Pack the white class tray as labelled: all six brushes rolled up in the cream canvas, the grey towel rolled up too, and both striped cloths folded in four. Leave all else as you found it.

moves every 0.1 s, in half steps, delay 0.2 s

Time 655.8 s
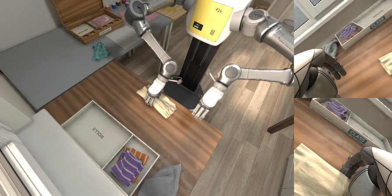C556 R521691372500600501429501430050t513517634i525583635m506583635r488581632e489601454 L575665342496600496563506577061t512488634i525411635m507410635r489410631e681598354

R499490502t501509499e502492492
R499490502t501508499m500498500r500498499
R500490500t500508499i499496500
R498488499t500506500i499496500m500498500r500499500
R496486499t500504500i500496500m500498500
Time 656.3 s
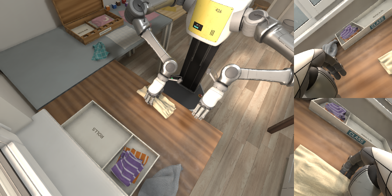C556 R521689372500600501429501430041t514524633i525580635m506582635r488579631e489599453 L575665342496600496563506577061t512488634i525411635m507410635r489410631e681599354

R494482498t500502500m500497500
R493480496
R491480495500498500500t499500500m500498500
R489480494t499494500i500503500m500501500r500502500
R491484495i500504500m500503500
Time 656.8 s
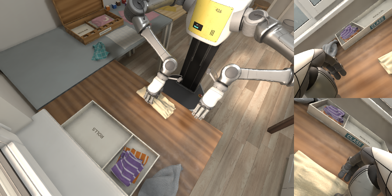C556 R519685370500600501429501429034t515527633i525576635m506578635r489579631e488596454 L575665342496600496563506577061t512488634i525411635m507410635r489410631e681599354

Rr500502500
Rm500501500
hold
R495496509498500499500t499496500i500503500m500503500r500503500 L490500505t500502500i500498500m500499500r500499500
R484492524492502493500 L467504512503504503500
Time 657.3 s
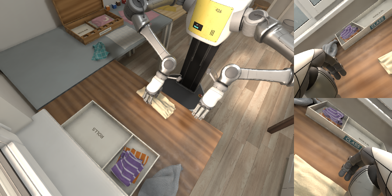C556 R518683369500600501429501429043t514522633i525580635m506581635r488581631e488595454 L575665342496600496563506577061t512488634i525411635m507410635r489410631e681599354

R473488538487502489500i500503500r500503500 L447508521506506506500i500498500m500498500r500498500
R470488541487502489500t499496500i500504500m500504500r500504500 L440512525506508506500t500502500i500498500m500497500r500497500
R474490536488502492500t500498500m500503500r500503500 L440514523506508506500t500502500i500498500
R479494531490502493500t499495500i500505500m500505500r500505500e474506542 L443514521506506506500t500503500i500497500m500497500r500497500
R483494526490502493500t500498500i500502500m500502500r500502500e477504539 L442516523506504506500
